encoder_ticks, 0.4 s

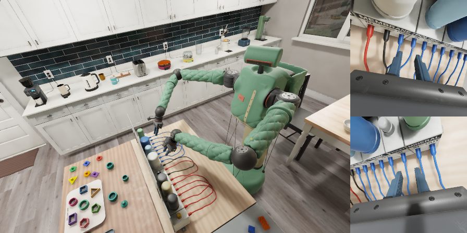R joints 86 62 -102 106 -111 50 -123, 826 -348 127, 45 18 -87, -3 -97 -22, 28. L joints 90 20 -107 97 -120 56 -89, 837 -111 124, 45 -22 -87, -3 -97 23, 28. Torso joints 698. Base. Camera 1054 685 1120, -31 -72 -62, -88 47 -10
3028,2750,892,3258,782,2616,652,28,3076,2278,828,3152,679,2686,1038,28,698,0,0,2048

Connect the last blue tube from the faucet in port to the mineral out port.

3046,2719,879,3320,678,2689,765,68,3108,2375,800,3242,652,2722,1026,28,696,0,0,2048
